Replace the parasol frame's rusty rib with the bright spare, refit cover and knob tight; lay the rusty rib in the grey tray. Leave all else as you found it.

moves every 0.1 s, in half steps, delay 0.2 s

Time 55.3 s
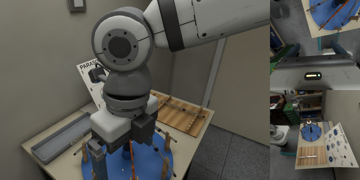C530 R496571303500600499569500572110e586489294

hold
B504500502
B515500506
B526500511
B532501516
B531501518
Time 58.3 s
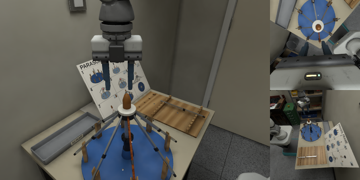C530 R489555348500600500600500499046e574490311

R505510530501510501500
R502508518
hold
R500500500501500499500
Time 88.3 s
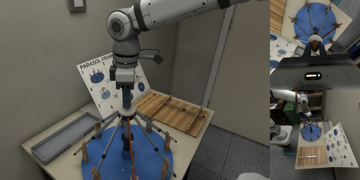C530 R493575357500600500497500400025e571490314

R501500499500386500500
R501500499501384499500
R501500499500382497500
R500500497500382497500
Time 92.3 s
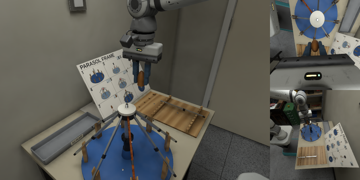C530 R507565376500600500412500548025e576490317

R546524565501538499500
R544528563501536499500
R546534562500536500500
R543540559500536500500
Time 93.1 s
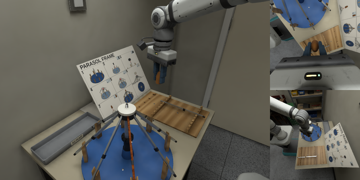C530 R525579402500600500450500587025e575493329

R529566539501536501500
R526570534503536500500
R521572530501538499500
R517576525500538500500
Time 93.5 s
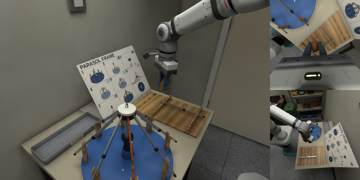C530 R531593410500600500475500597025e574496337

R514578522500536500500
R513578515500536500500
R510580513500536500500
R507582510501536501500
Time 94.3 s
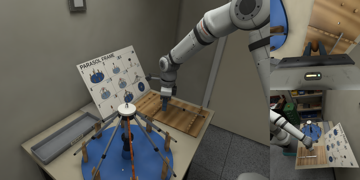C530 R535626417500600500525501597025e567507355

R500526500
R500512500
R500508500
R500504500
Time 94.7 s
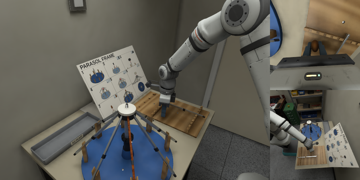C530 R535633417500600500527500596025e566509358

R500504500
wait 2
R500502500500502500515
R500498500
R500486500
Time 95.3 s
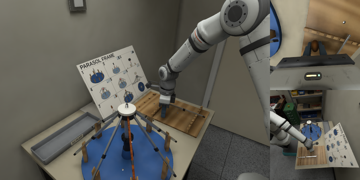C530 R535633417499600500527500596025e566509358

R501470499
R501446499
R499428499
R493414490500502500500
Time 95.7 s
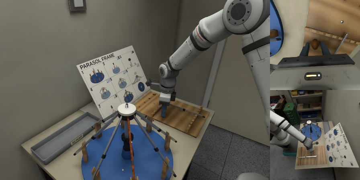C530 R536627417500600500527500596040e567507355

R484408479500504500536
R474406466500508500500
R467410456500510500500
R463418449500512500500
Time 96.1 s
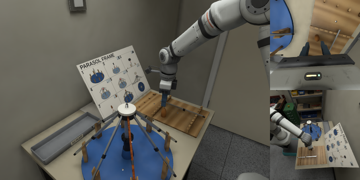C530 R532609413499600500530500595049e571500344

R458422445499512499500
R456426442499512499500
R454428438500512500500
R453432434500510500500
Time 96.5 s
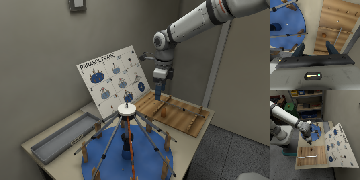C530 R524592402500600500538500592076e573494332

R450436431499510501500
R448442430499512501500
R448446427500512500500
R446450424500510500500
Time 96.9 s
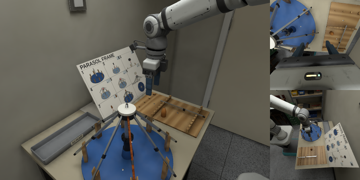C530 R512577385500600500547500588076e575491322

R444456423499510501500
R444466420499512501500
R444478420499512501500
R448498427500510500500
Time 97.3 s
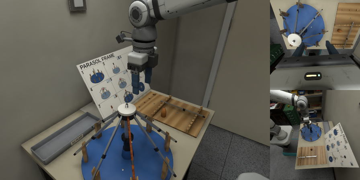C530 R502569371500600501553500585076e575490316

R460518441500508500500
R473536462
R484546479499502501500
R494542492
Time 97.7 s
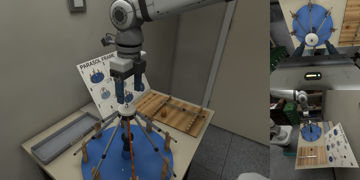C530 R494571358500600501558499582076e573490314

R499532496
R500520500
R500514500
R500508500
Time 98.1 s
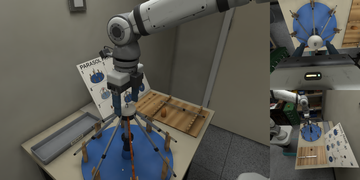C530 R493579357500600500558500581076e571491314

R500506500
R500502500
hold
hold
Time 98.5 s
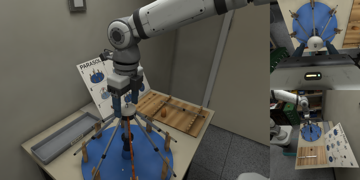C530 R493580357500600500558500581076e570491315

R500500500500500500469
R500500500
hold
hold
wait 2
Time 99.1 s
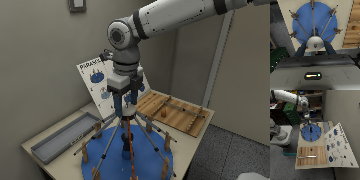C530 R493580357500600500558500581058e570491315

R500496500
R500492500
R500486500
R500478500
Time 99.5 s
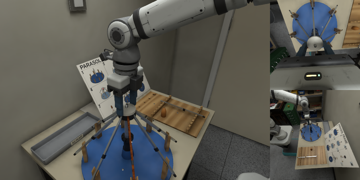C530 R493579357500600500558500581057e570491315

R500472500
R500466500
R503460503
R510456507
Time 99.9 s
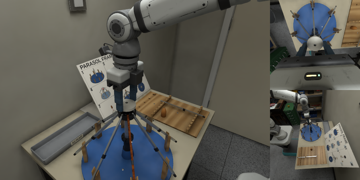C530 R493574357500600500558500581057e572490314

R526464520
R544484535
R560506548
R570528555
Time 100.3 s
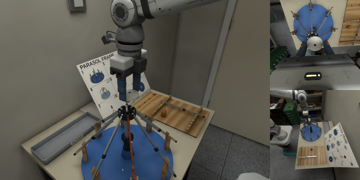C530 R498567361499600500558500582057e576489313

R573544557
R573554557
R571558553
R570560552
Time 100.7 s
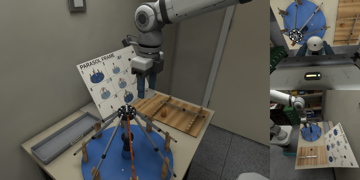C530 R514577374499600500558501581057e580489314

R567564549
R564566549
R563570548
R564570546
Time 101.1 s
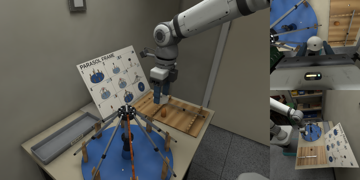C530 R528591385499600500558500581057e580490319

R563572545499500499500
R560574542
R558578540
R557580539
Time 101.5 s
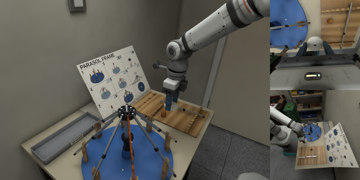C530 R540605393499600499558501581057e578492328

R553580538
R547582532
R538574524
R524562515
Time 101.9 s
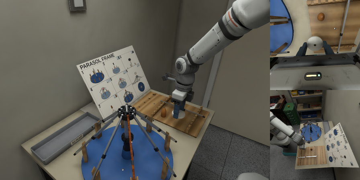C530 R552624402500600499558501581057e577497341

R513546510
R506530503
R501518499
R500510500
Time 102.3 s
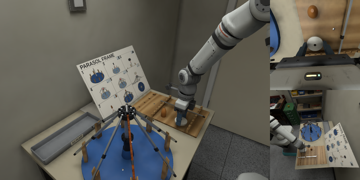C530 R554632403500600499558501581057e576501349

R499506501
R500502500
R499502499
hold
